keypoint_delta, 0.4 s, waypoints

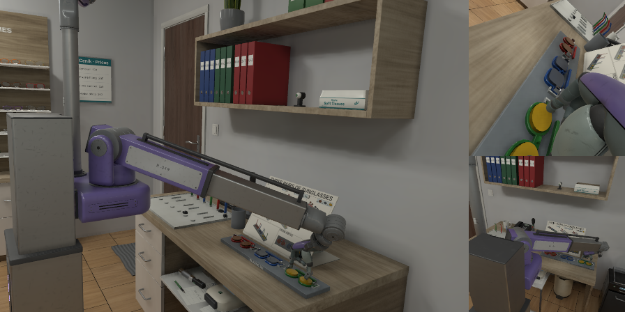R 244 570 1159, -4 100 6, -54 -7 84, 37, tips 15 9 122, 15 87 123, 6 36 87, -8 31 78, -18 32 70. Base. Camera 618, 1 15 99, 100 -4 0

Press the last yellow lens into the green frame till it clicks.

R496491504501501499497499507t500498500i500501500m500500500r500500500l500500500 B500500500
